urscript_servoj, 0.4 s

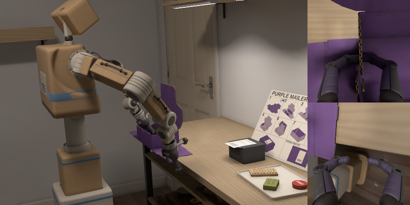R joints 66 64 -115 95 -18 1 -157, 358 -340 816, 28 41 -87, 9 -91 -40, 40, tips 0 -28 130, 0 28 130. L joints 75 8 -116 87 -49 -45 -109, 450 100 842, 54 -3 -84, -4 -100 1, 0, tips 0 10 128, 0 -5 128. Torso joints 586. Base. Camera -340 -1933 1458, 36 91 -19, 93 -37 -6
servoj([1.1585, 1.1231, -2.0023, 1.6592, -0.3207, 0.0252, -2.7485]) # right
rq_move(174) # right
set_thumb([0.000, -0.028, 0.130]) # right
set_index([0.000, 0.028, 0.130]) # right
servoj([1.3027, 0.1422, -2.0288, 1.5150, -0.8589, -0.7854, -1.9095]) # left
rq_move(255) # left
set_thumb([0.000, 0.010, 0.128]) # left
set_index([0.000, -0.005, 0.128]) # left
set_torso([0.586])
set_base([0.000, 0.000, 0.0000])

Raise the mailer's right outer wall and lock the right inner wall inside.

servoj([1.0545, 0.9615, -2.0361, 1.4854, -0.1988, 0.0392, -2.7328]) # right
set_index([0.000, 0.028, 0.131]) # right
servoj([1.2786, 0.1358, -2.0641, 1.4919, -0.8081, -0.8087, -1.9354]) # left
set_thumb([0.000, -0.002, 0.122]) # left
set_index([0.000, 0.013, 0.117]) # left
set_base([0.000, 0.000, 0.0002])
